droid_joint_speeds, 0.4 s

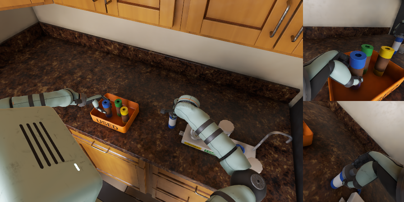R joints 74 48 -56 99 82 -81 75, 560 -84 112, -4 14 -99, 95 30 1, 37, tips 13 14 105, 18 63 106, 4 63 106. L joints 24 82 -35 113 111 -24 35, 463 235 59, -3 -75 -66, -100 4 -1, 26, tips 13 -19 104, 18 -57 105, 3 -59 105. Torso joints 273. Base. Camera 78 -210 777, 57 29 -77, 46 -89 1

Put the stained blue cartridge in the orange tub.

[0.14, -0.10, -0.19, 0.01, -0.12, -0.32, 0.15, 0.73, 0.000, 0.000, 0.000, 0.000, 0.000, 0.000, 0.000, 0.000, 0.000, 0.00, -0.02, -0.01, -0.01, -0.02, 0.00, 0.00, 0.86, 0.000, 0.000, 0.000, 0.000, 0.000, 0.000, 0.000, 0.000, 0.000, 0.000, 0.000, 0.000, 0.000]
